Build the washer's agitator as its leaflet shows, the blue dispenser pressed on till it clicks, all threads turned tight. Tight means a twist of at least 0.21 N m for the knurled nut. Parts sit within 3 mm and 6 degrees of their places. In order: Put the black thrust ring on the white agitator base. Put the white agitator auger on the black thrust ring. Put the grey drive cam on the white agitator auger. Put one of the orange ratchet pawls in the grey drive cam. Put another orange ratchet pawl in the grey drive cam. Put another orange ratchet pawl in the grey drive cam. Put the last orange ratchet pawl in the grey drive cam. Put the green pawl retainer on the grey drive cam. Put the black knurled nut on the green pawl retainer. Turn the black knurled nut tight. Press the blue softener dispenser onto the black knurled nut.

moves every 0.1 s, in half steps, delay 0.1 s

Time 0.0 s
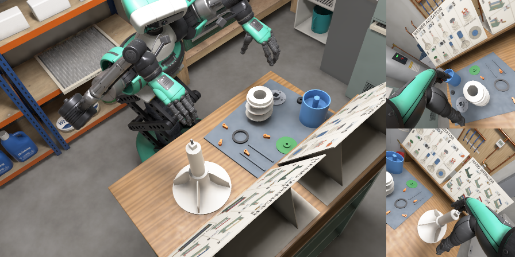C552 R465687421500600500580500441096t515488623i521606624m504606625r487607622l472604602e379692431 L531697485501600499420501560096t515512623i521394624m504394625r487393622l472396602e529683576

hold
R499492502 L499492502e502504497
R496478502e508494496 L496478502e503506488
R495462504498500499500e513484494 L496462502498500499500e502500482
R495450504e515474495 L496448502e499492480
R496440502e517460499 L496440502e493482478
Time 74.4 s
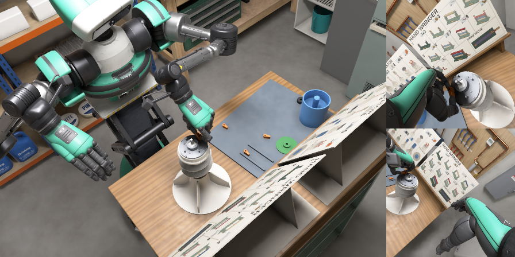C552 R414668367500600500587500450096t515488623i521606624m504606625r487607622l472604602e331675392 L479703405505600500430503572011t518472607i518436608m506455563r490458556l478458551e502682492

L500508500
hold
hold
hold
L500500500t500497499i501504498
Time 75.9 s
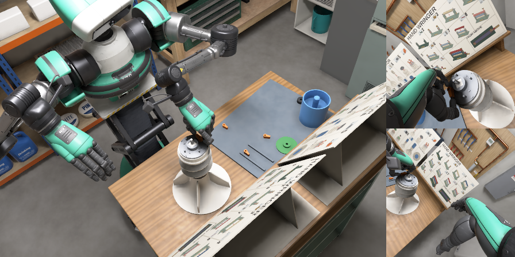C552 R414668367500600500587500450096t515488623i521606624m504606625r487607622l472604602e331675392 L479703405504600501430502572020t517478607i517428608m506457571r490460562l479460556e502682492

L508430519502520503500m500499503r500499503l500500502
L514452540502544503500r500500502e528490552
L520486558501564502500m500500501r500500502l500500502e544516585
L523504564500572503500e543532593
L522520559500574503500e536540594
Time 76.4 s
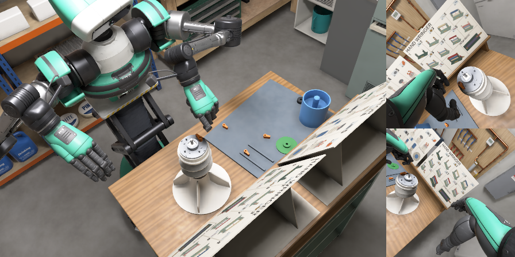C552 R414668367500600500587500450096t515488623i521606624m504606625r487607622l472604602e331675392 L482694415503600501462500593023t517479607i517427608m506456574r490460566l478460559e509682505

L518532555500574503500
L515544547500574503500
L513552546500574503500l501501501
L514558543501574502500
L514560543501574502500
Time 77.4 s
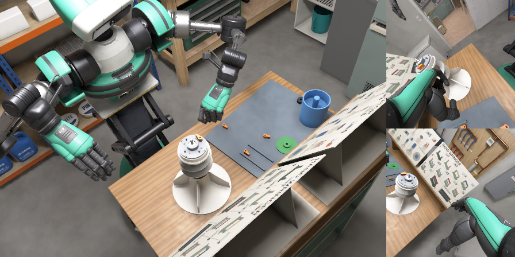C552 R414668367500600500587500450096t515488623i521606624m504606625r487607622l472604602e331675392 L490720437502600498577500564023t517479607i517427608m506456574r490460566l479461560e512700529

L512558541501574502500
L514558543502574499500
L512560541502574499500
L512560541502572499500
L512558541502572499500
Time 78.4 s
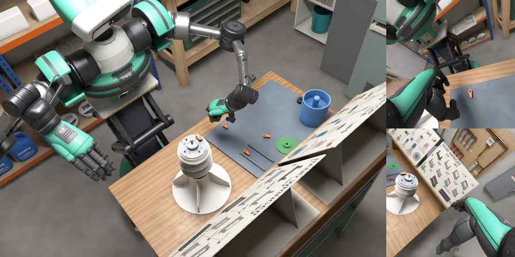C552 R414668367500600500587500450096t515488623i521606624m504606625r487607622l472604602e331675392 L496750458500600499584499445023t517479607i517427608m506456574r490460566l479461560e511701523

L508554529502552499500e503480490
L505544519502534499500e501490492
L503524510500516500500
hold
L500502500500500500500
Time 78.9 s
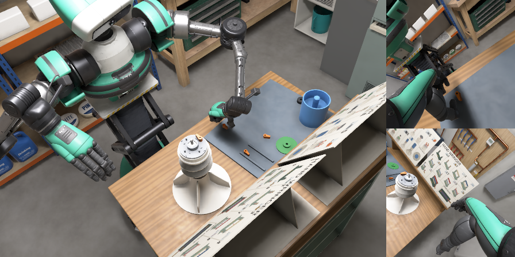C552 R414668367500600500587500450096t515488623i521606624m504606625r487607622l472604602e331675392 L497758462500600499566499425023t517479607i517427608m506456574r490460566l479461560e512699522

hold
L500500500
hold
hold
L502522499
L503546500
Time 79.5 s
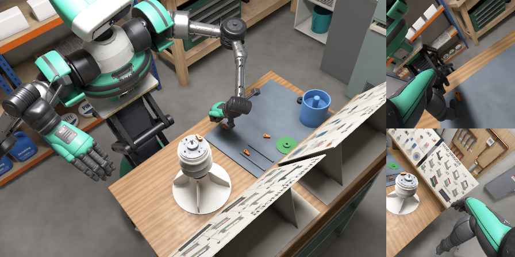C552 R414668367500600500587500450096t515488623i521606624m504606625r487607622l472604602e331675392 L498760462501600500566499425023t517479607i517427608m506456574r490460566l479461560e512699521

L503554500
L502540499498500501500t500497500i500503500
L499524498t500495500i500505500
L500510500i500505500
Li501505500
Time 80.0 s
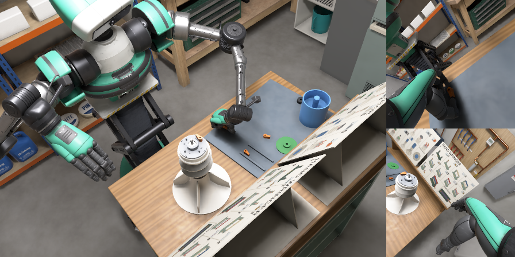C552 R414668367500600500587500450096t515488623i521606624m504606625r487607622l472604602e331675392 L498769462500600499566500425016t517475607i517431608m506456574r490460566l479461560e511703520

Li501505500
Lt501499500i501505500
Lt500499500i500503500
Lt500499499i500502499l500500499
Lt500496498i501504498m500500497r500500497l500500498
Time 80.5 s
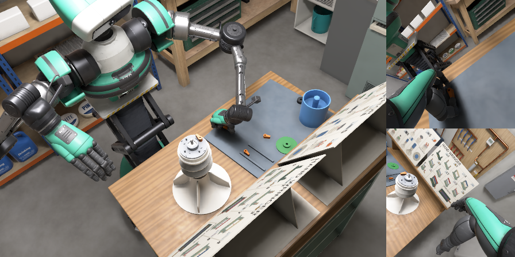C552 R414668367500600500587500450096t515488623i521606624m504606625r487607622l472604602e331675392 L498769462500600499566499425013t517474607i518435608m506457574r490460566l479461560e511703520

Lt500494497i501506496l501500497
Li501506497m500500497r500500497
Lt501493498i501508497m500500497r500500497l501499497
Lm500500497r500500497
Lm500500497r500500497l500500498
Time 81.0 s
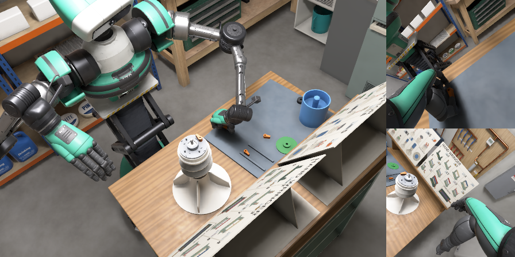C552 R414668367500600500587500450096t515488623i521606624m504606625r487607622l472604602e331675392 L498769462500600499566499425012t518472607i518436608m506456569r490460561l479460555e511703520

Lt500494497m500500497r500500497l500500498
L498494501
L499466498m500500497r500499497l500499498
L498434491500498500500
L493412475500486500500e505468491
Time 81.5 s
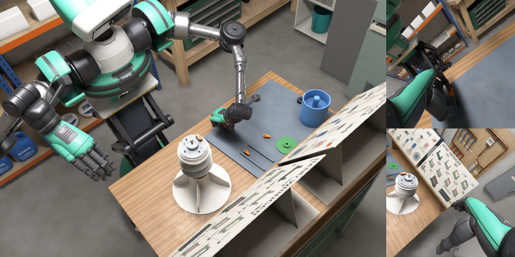C552 R414668367500600500587500450096t515488623i521606624m504606625r487607622l472604602e331675392 L498762461500600499567499425011t518472607i518436608m506456565r490459557l479460553e511701521

L486408460502470499500m500499498r499499499l500499499e504466482
L483406447502460499500
L484406441501458502500
L483404440500460500500r500499499l500499499
L484404441500460500500
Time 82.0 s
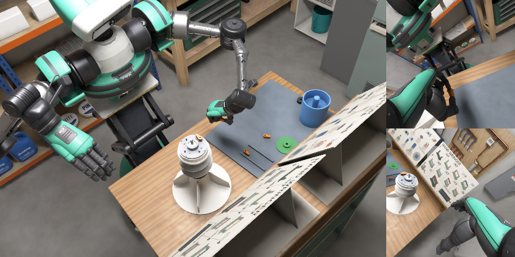C552 R414668367500600500587500450096t515488623i521606624m504606625r487607622l472604602e331675392 L494739449500600500586500449012t518472607i518436608m506455563r490458556l478459551e511694514

L482404442500458500500e495462468
L481404441500458500500e493458465
L483404440500458500500e491458469
L483406440500460500500
L486406440499458498500
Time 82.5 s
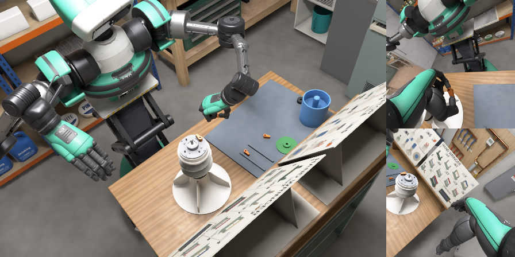C552 R414668367500600500587500450096t515488623i521606624m504606625r487607622l472604602e331675392 L490715434500600501598500483012t518472607i518436608m506455563r490457556l478458551e509684506

L486406440499458498500
L484406441499458498500
L484406441500460500500e475448461
L483406440497460500500e473442466
L484410438497458500500
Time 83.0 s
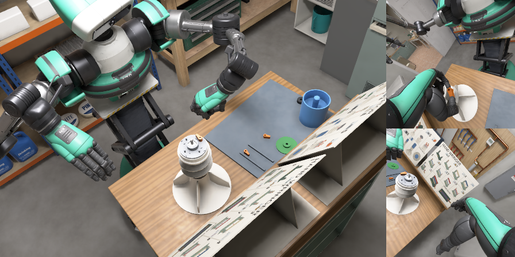C552 R414667367500600500587500450096t515488623i521606624m504606625r487607622l472604602e331675392 L486691419500600500598500518012t518472607i518436608m506455563r490457556l478458551e503672496

L485434436499458498500
L485458433499458498500
L483498427499458498500
L480532424499460498500
L482558425499462498500
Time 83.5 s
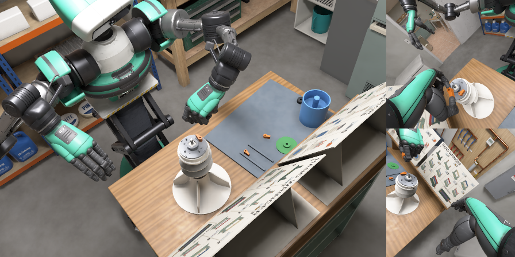C552 R414668367500600500587500450096t515488623i521606624m504606625r487607622l472604602e331675392 L482684402500600500586499552012t518472607i518436608m506455563r490457556l478458551e496667487

L483568434499466498500
L489570457497478500500
L495562481e511522504
L500542497
L501520502500500500500
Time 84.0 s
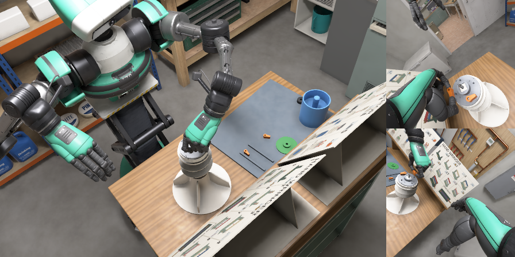C552 R414668367500600500587500450096t515488623i521606624m504606625r487607622l472604602e331675392 L480699392500600500576500565012t518472607i518436608m506455563r490457556l478458551e496672485

hold
L500502500
hold
hold
hold
L501502502498502501500
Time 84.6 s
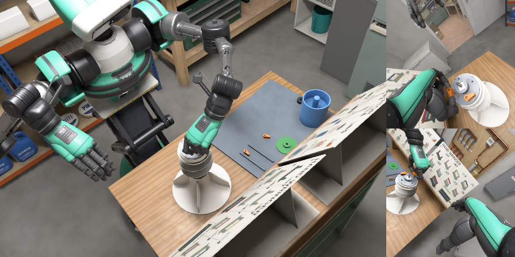C552 R414668367500600500587500450096t515488623i521606624m504606625r487607622l472604602e331675392 L480700392500600500576500565012t518472607i518436608m506455563r490457556l478458551e496672485

L501506502498506504500
L503508500498506504500
L502506499
L500506500
L498506501
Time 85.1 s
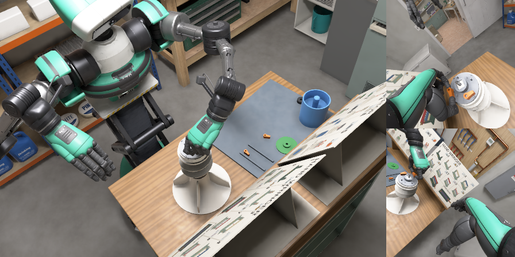C552 R414668367500600500587500450096t515488623i521606624m504606625r487607622l472604602e331675392 L480701392498600499578502563012t518472607i518436608m506455563r490457556l478458551e496674485

L498506501
L500508500
L500508500
L500510500
L500506500
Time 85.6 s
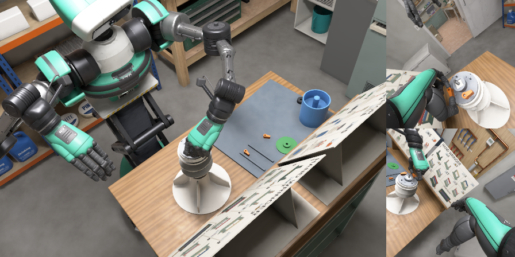C552 R414668367500600500587500450096t515488623i521606624m504606625r487607622l472604602e331675392 L480703392498600499578502562012t518472607i518436608m506455563r490457556l478458551e497675485

Lt499494497i502509496r500499500
hold
hold
L500502500t500497499i500505498
Lt501500500i499500500r500501500
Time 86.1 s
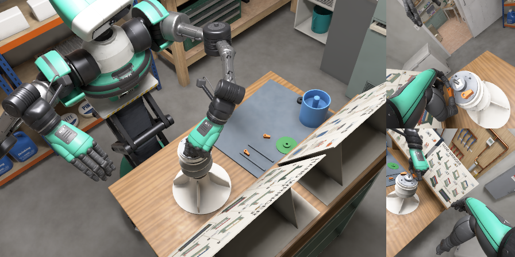C552 R414668367500600500587500450096t515488623i521606624m504606625r487607622l472604602e331675392 L480704392498600499578502563012t516472607i518435608m506455563r490457556l478458551e497675485

Lt501501500i500499500
Lt500502500i500499500
Lt500503500i500498500
Lt500504500i500497500
Lt500505500i500495500m500501504r500501503l500501503
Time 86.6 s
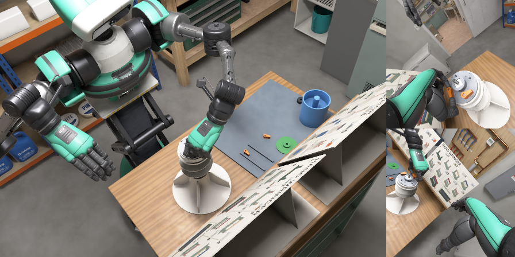C552 R414668367500600500587500450096t515488623i521606624m504606625r487607622l472604602e331675392 L480704392498600499578502563017t517475607i517432608m506455563r490458556l478458551e497675485

Lt500502500m500502507r500501504
L502480503502500499500t499502500i499496499m500501509r500503505l501502506
L506444508502498496500r500501506l500501503
L523430523502484496500t500501500m500499504l500500503
L546452545499462496500r500499503l500500502
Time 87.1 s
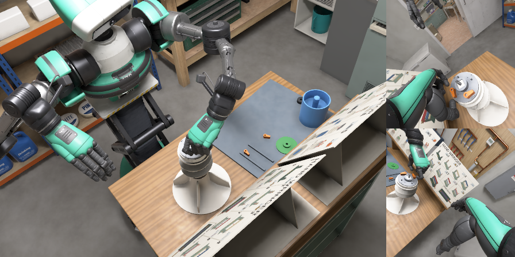C552 R414668367500600500587500450096t515488623i521606624m504606625r487607622l472604602e331675392 L481696394500600500576500565022t516479607i517427607m506457573r490460564l478460556e497671486

L569488565499444496500m500500502r500500502e565488607
L576512573498438497500e562492620
L572532568498438497500r500500501l501500501
L564552561498438494500
L558568556499438493500
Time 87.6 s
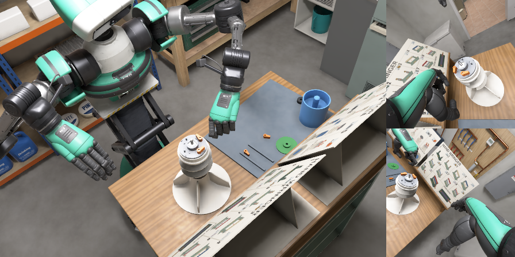C552 R414668367500600500587500450096t515488623i521606624m504606625r487607622l472604602e331675392 L499700410504600499534500594023t517479607i517427607m506457574r490460566l479460559e510671513

L554576555501438492500l500501501
L555578553499438493500
L556578555499438493500
L556578555499436493500
L555580553502436493500e503514539
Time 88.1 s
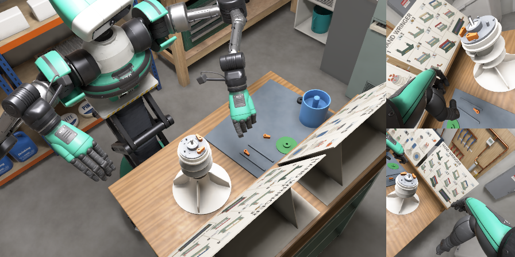C552 R414668367500600500587500450096t515488623i521606624m504606625r487607622l472604602e331675392 L513719423510600502481500598023t517479607i517427607m506457574r490460566l479461560e513675530

L555580550504438492500e501514524
L555578550505438493500e501514514
L557580552505436493500
L557580552505436493500
L558580554506438495500
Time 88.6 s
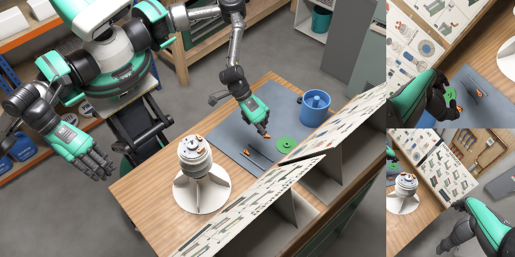C552 R414668367500600500587500450096t515488623i521606624m504606625r487607622l472604602e331675392 L527739437511599511433499574023t517479607i517427607m506457574r490460566l479461560e513680534

L557578552506438495500
L552576546506442495500
L539572536505454493500e501518476
L526554523503470495500
L512528511
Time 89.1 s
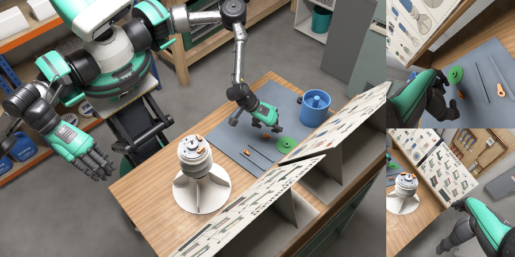C552 R414668367500600500587500450096t515488623i521606624m504606625r487607622l472604602e331676392 L538757447508598519408500539023t517479607i517427607m506457574r490460566l479461560e514685530

L504508505
hold
L500500500
hold
hold
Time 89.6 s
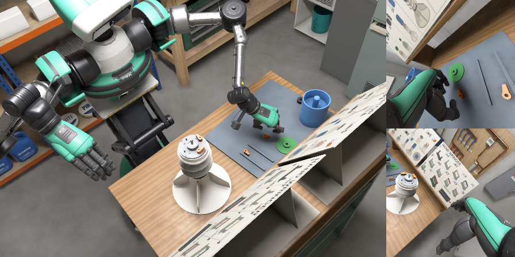C552 R414668367500600500587500450096t515488623i521606624m504606625r487607622l472604602e331675392 L539758448508598519408500538023t517479607i517427607m506457574r490460566l479461560e514685530

hold
hold
L498522501501498502500
L499544498
L499554498
L500542497t500497500i500502500
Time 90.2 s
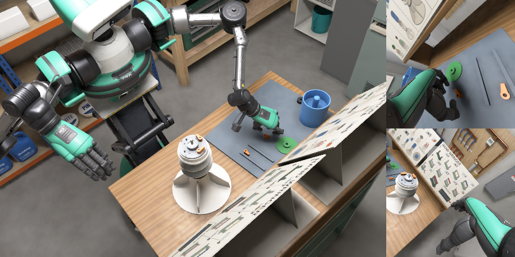C552 R414668367500600500587500450096t515488623i521606624m504606625r487607622l472604602e331675392 L538764447507598520407499537023t517479607i517427607m506457574r490460566l479461560e513688527

L500526503t500495500i500505500
L498510501
L498502501i500505501
Li500505501
Lt501499500i501505500
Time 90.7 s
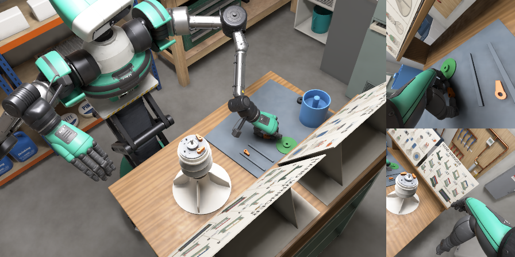C552 R414668367500600500587500450096t515488623i521606624m504606625r487607622l472604602e331675392 L538769447507598520407499537015t517474607i517433608m506457574r490460566l479461560e513690527

Lt501498500i501506500
Lt500500499i500502499
Lt500497498i501503498m500500498r500500499l500500499
Lt500494497i501505496m500500497r500500497l501500497
Lt500494498i501506497m500500497
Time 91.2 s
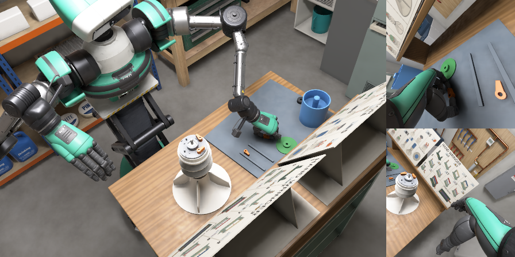C552 R414668367500600500587500450096t515488623i521606624m504606625r487607622l472604602e331675392 L538769447507598520407499537012t517473606i518436608m506457573r490460565l479461558e513690527

Lt500494498i501508497m500500497r500500497l501499497
Lm500500497r500500497l501500497
Lm500500497l500500498
Lm500500497r500500497l500500498
L500494500
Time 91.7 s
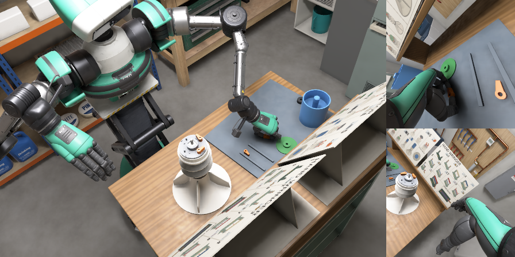C552 R414668367500600500587500450096t515488623i521606624m504606625r487607622l472604602e331675392 L538769447507598520407499537011t517472606i517435608m506457568r491460560l479461554e513690527

L499468498m500500497r500499497l500499498
L493436495e501472507
L479416483500504500500m500500497l500499498e500464500
L462412471500508500500m500499498r499499498
L450412463500510500500
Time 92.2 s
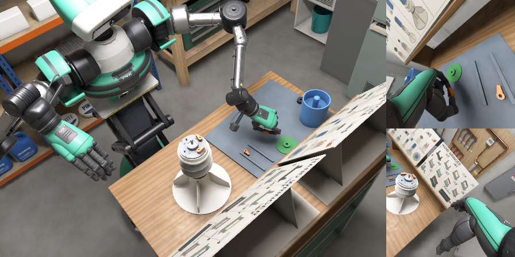C552 R414668367500600500587500450096t515488623i521606624m504606625r487607622l472604602e331675392 L535754444508598519408500540011t517472606i517435608m507456564r490459557l479459552e513684527

L446410458500512500500
L444410455500512500500m500499499r500498499l500499499
L444412455501512502500e493460465
L444410455501512502500
L445410457500512500500
